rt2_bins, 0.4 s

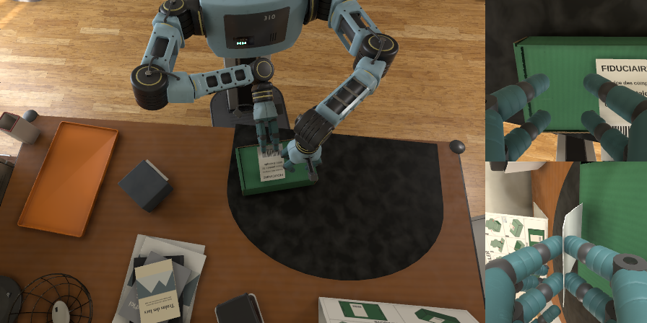R 482 -19 148, 88 0 -47, -47 0 -88, 0, tips 19 -7 130, 19 4 130, -19 4 130, -19 -8 130. L 543 57 151, 0 1 -100, 0 -100 -1, 27, tips 19 22 132, 19 -22 131, -19 -22 131, -19 22 131. Base. Camera 816 -134 980, -34 3 -94, 15 99 -2

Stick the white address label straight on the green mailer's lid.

0 124 128 113 128 135 129 255 128 128 128 128 128 128 128 128 128 128 128 128 126 98 116 128 128 128 192 128 128 128 128 128 128 128 128 128 128 128 128 128 128 128
